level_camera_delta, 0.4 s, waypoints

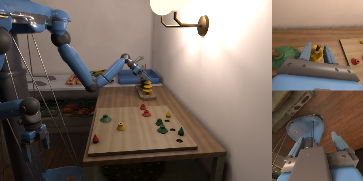R -439 513 721, 0 100 0, -31 0 -95, 94. L 91 318 1369, 76 64 -13, -16 0 -99, 42. Base. Camera 1276, 0 29 96, 100 -1 0

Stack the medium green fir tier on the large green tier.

L490495502500500500499 B500500500
